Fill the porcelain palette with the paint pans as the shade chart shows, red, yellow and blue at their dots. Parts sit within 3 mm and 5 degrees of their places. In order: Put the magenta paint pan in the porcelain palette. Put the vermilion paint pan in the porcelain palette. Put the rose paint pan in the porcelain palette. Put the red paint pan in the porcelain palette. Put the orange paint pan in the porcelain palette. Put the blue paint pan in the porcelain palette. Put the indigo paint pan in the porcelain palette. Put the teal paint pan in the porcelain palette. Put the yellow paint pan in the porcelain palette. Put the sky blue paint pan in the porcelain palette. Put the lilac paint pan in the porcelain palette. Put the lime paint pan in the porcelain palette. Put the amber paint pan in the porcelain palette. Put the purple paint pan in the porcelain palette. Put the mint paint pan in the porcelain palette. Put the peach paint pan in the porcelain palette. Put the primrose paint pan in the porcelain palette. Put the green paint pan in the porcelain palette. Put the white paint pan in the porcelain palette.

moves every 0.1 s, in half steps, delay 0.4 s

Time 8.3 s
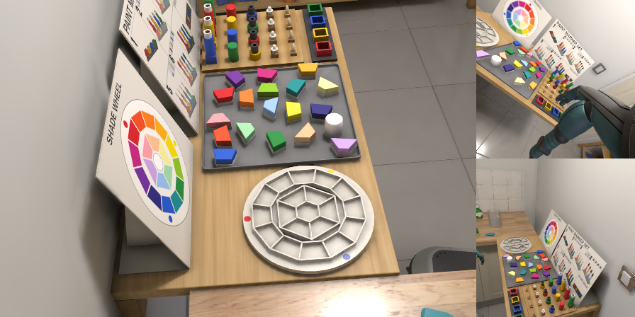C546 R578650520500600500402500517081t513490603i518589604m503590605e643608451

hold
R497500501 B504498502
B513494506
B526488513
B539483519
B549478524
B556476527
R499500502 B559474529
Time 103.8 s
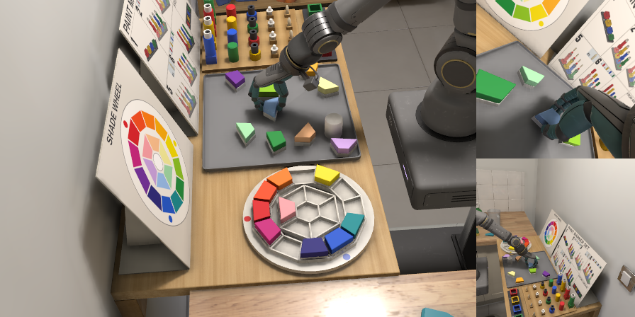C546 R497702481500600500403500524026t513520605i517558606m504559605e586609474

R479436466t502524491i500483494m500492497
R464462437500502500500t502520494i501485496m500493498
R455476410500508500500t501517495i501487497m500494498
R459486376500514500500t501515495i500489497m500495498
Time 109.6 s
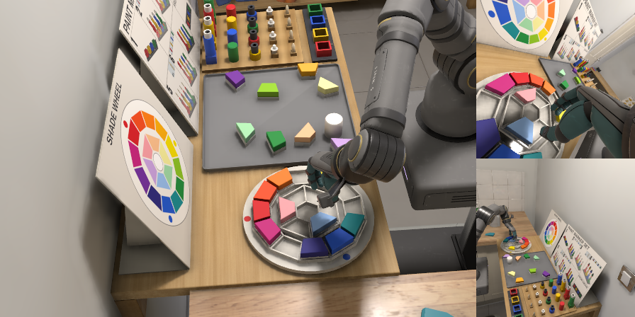C546 R517689411500600500461500592032t513517605i517562606m504562605e560621458

R540512598501544498500
R529518571501532498500
R518524548503520499500
R509532527503510499500
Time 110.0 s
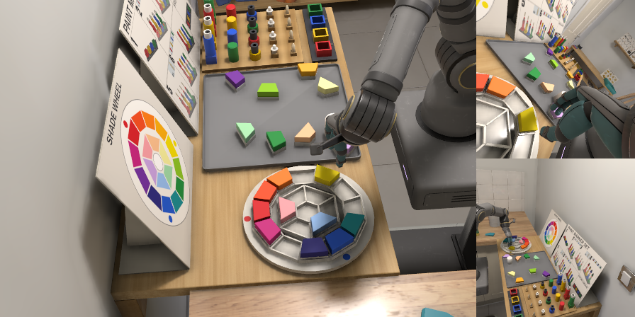C546 R526688433500600499494501600032t513517605i517562606m504562605e573612467

R502536511
R499528502
hold
hold
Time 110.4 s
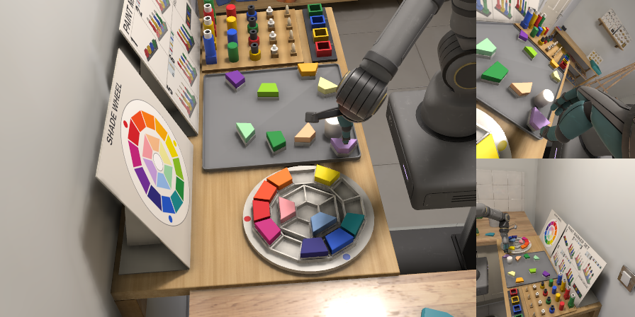C546 R532691447500600500516500599032t513517605i517562606m504562605e583610468

R499498502
hold
R499502502
R499516504
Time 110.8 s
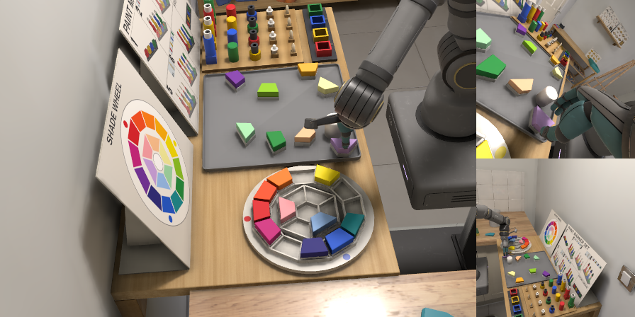C546 R533696448501600500517499598032t513517605i517562606m504562605e580610469

R499532504
R499536504
R499530502
R499516502
hold
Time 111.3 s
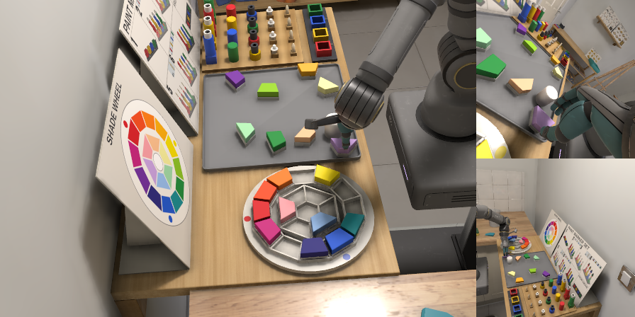C546 R533697448500600500517499598032t513517605i517562606m504562605e579610469

hold
hold
Rt500506500i500494500m499495500
hold
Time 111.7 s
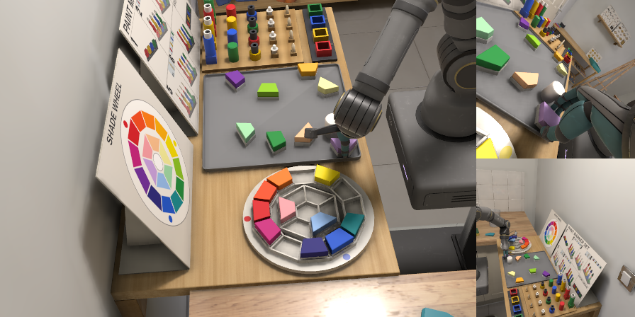C546 R533702449501600500517499598032t513517605i517562606m504562605e575611469

Rt500504499i500497499m500499499
Rt501514496i500492497m500496498
Rt502524492i500486495m501493497
Rt503530488i499480494m500490497
R499484502t503531487i499479493m500489496
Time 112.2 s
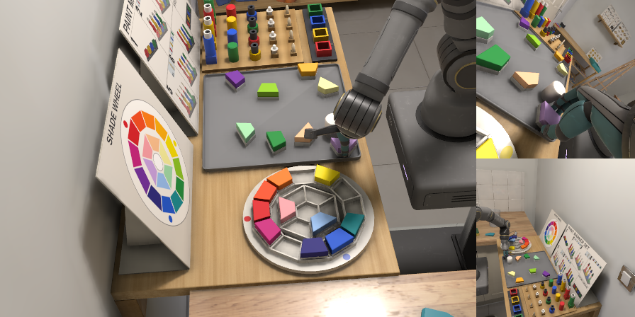C546 R533702449500600500517500598026t513520605i517558606m503558606e575611469

R499456502t504531486i499478492m500488496
R499430502t503530487i500479492m501489496
R499418502t503526490i500482494m501491497
R497430497500494500500t502522492i500485495m501492497
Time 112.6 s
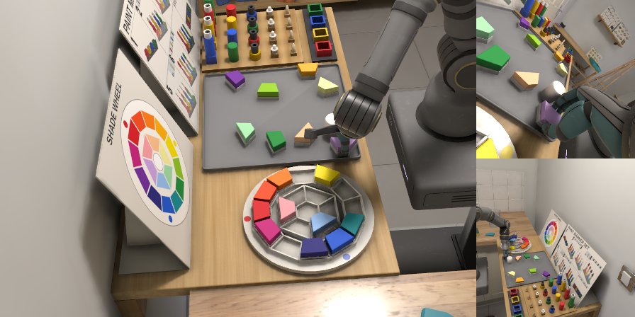C546 R533702449500600500517500598023t513522604i517558605m503558605e575611469

R493456491500484500500t501519494i500487496m500493498
R487480482500466500500t501517495i500489497m500494498
R481490471500446500500t501515496
R474494460500428500500t501514496i499491498m500495499
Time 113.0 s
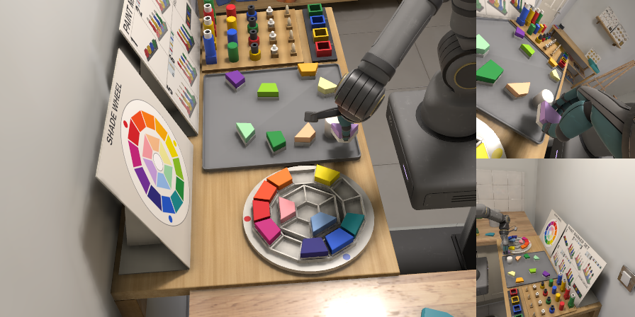C546 R533691449500600500517500599023t513522604i518558605m504558605e583610468

R467496451500414500500
R465498446500404500500
R464500444498400499500t502517495i499489497m500494498
R464498444498400499500t502518495i500487497m500493498
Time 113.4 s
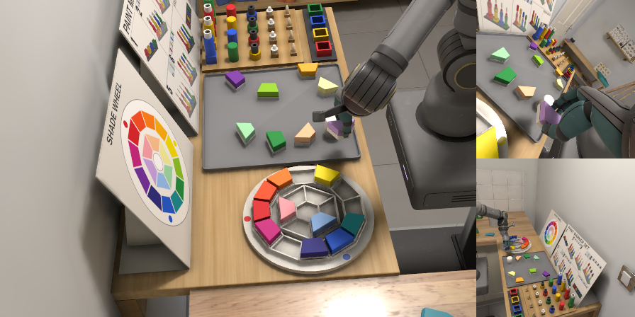C546 R530686445500600500494500600024t513521604i518557605m504558605e588609468

R464500444498400499500t502519494i500487496
R464498444499400502500
R464500444497398501500
R464498444497398501500t502518495i499488497
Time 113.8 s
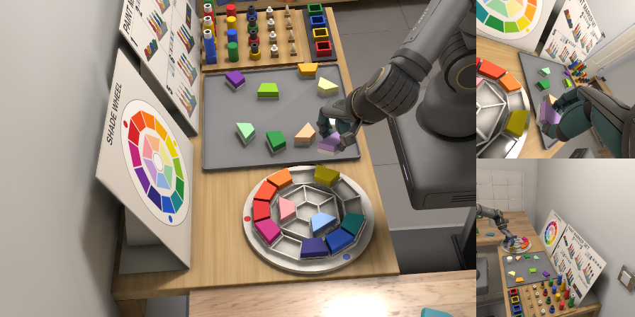C546 R524686435501600500439500580024t513522604i517558605m503558605e593609467

R461500445498400499500
R461498445497400501500
R461498445497400501500
R461498445497400501500t501516496i500490497m500495498
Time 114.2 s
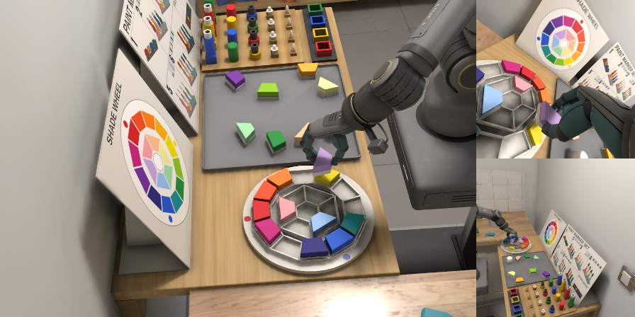C546 R518686424501600501404500529023t513522604i518557605m503558605e598609467

R461500445497402501500t501515496
R463502450497408501500t501514496i500491497
R468504456497420501500
R475508465498436499500t501516496
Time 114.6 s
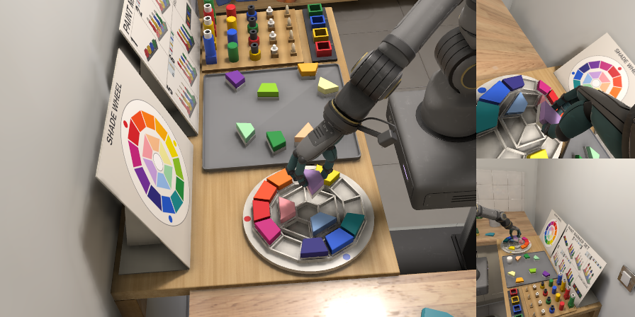C546 R512686414501600501406501467024t513521604i517557605m503558605e595609468

R482512474498454499500t501519494i499488497m500494498
R489520485498472499500t502521493i499487496m500493498
R494532493498486499500
R498534499
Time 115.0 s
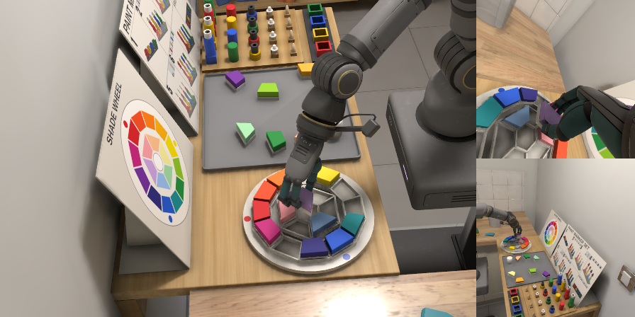C546 R506687405500600501436500423024t513521604i518557605m503558605e582610468

R499524502
hold
Rt501519494
Rt501518495i500488497m501494498
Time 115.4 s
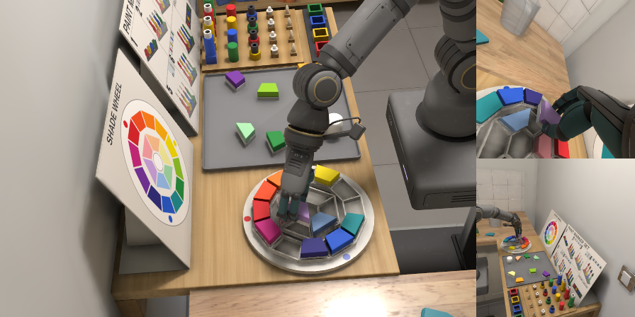C546 R505691402500600500450500413023t513522604i517558605m503558605e574612468

hold
R501502503t501517495i500489497
R500508504500498500500t501516495i500490497m500495498
R500516504
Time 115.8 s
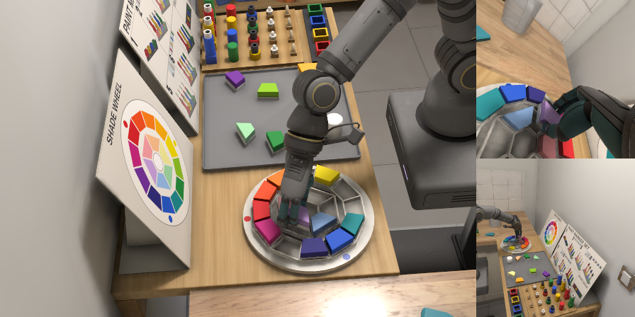C546 R505693402500600500451500413023t513522604i517558605m503558605e572613467

R500522504500498500500
R501524503t501518495i499488497m500493498
R500522500t502521493i499486496
R500520500t502522493m500492498
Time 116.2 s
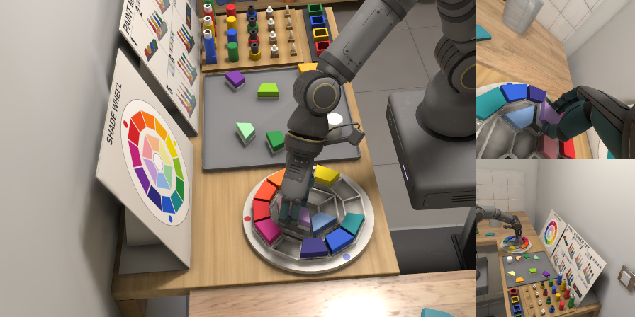C546 R505694402500600500451500413024t513522604i518558605m504558605e572613468

R500516500t502521493
R499512502i500487496
Rt502519494m500493498
Rt501518495i500488497m500494498
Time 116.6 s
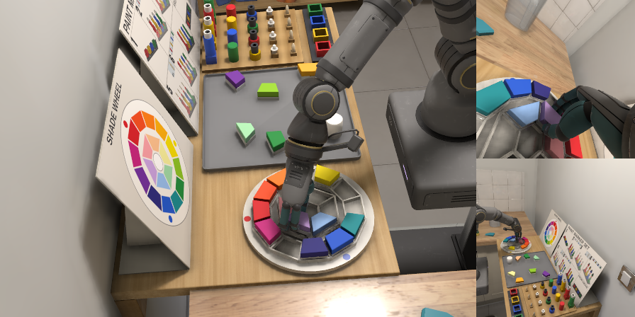C546 R505698402500600500451500413023t513522604i517557605m503558605e570613468

Rt501517495i499489497
Rt501516495i499490497
Rt501515496m501495498
Rt501508498i500495499m500497499
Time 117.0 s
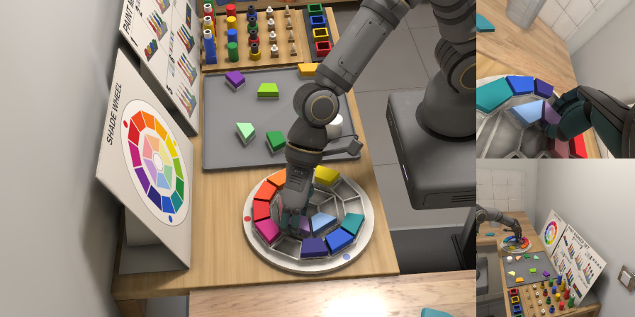C546 R505700402500600500452500413023t513522604i518557605m503558605e569614468

Rt500501500i500499500m500499500
Rt500499500i500501500m500501500
Rt500499500i500502500m500502500
Rt500499500i500502500m500503500
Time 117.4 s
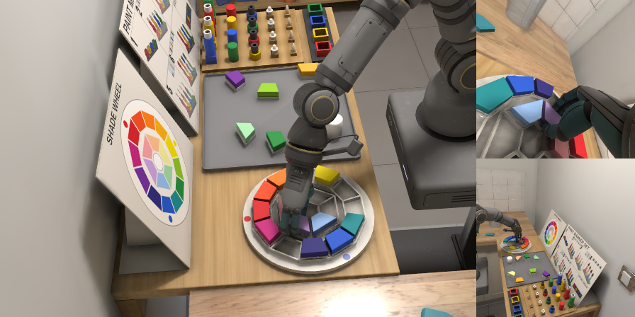C546 R505700402500600500452500413024t513521604i517558605m503558605e569614468

Rt500498500i500503500m500503500
Rt500493500i500506500m500506500
Rt500494500i500505500m500504500
Rt500496500
hold
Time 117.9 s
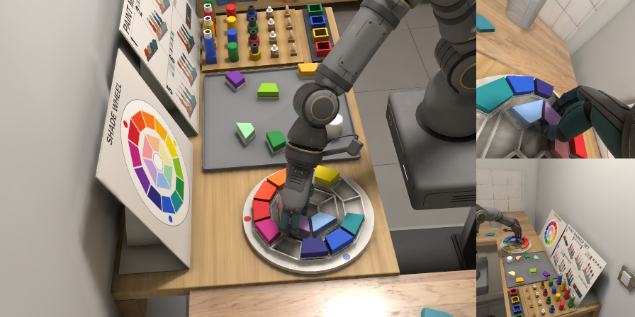C546 R505700402500600500452500413029t513519605i517560605m503561605e569614468

R499484502
R499454502
R499434508
R500440523500496500500
R497460548500494500500
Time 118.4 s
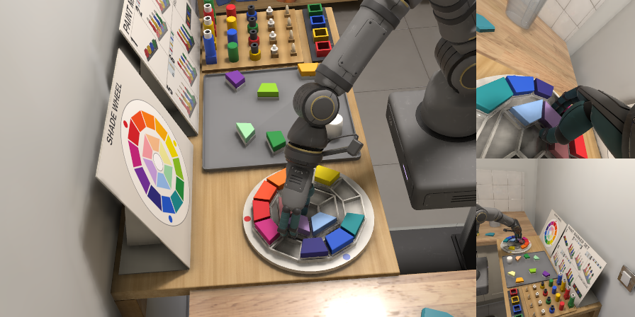C546 R505700402500600500452500413039t513513605i517565605m503565605e569614468

R494476579500490500500
R491484608500488500500
R489488632500484500500
R488494645500482500500
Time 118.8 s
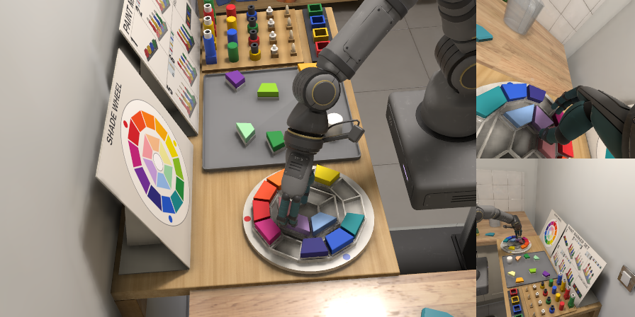C546 R505692403500600500452500412039t513513605i517566605m503565605e573612468

R489496650500482500500
R490500652501482498500
R490500652501482498500
R489500654501482498500
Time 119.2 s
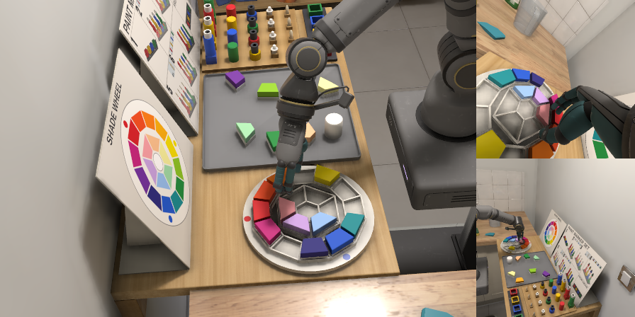C546 R503688420500600500458500409039t513513605i517566605m503565605e579610472

R488500651500482500500
R488502651500482500500e463516552
R488504651500482500500
R489506643503482499500
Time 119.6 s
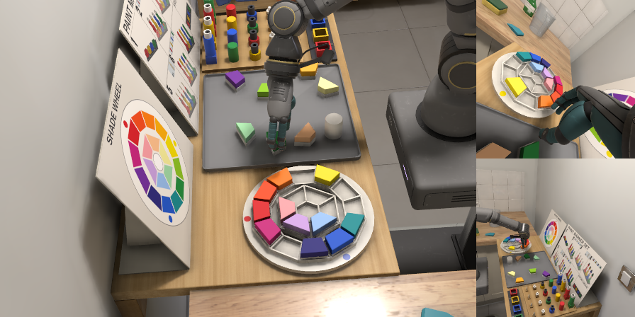C546 R501688447500600500469500405039t513513605i517566605m503565605e578611476

R491510625503484499500
R494514596503488499500
R496520567500492500500
R498526540
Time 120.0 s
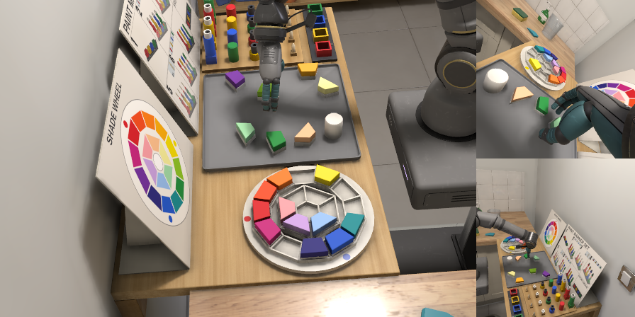C546 R499688474500600499480499402039t513513605i517566605m503565605e572613484

R497534518
R498534506
hold
hold
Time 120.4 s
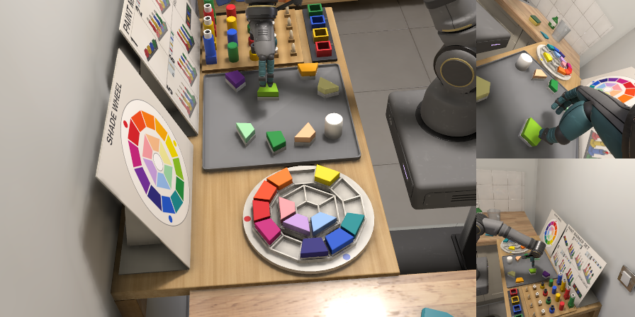C546 R498690492500600500488500401039t513513605i517566605m503565605e566618493

hold
hold
hold
R500500500
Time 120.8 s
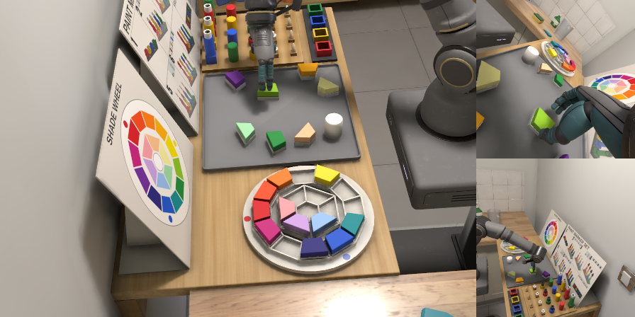C546 R497696496500600500489500401039t513513605i517566605m503565605e564620495

hold
R501500498
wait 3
R498518499
R500534500
R500540500
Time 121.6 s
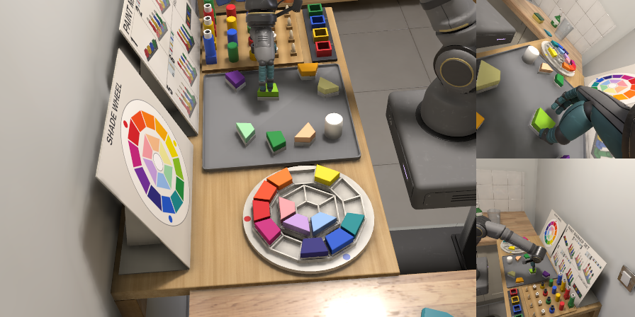C546 R498696496500600500489500401039t513513605i517566605m503565605e564620494

R499530502
hold
R500506500
hold
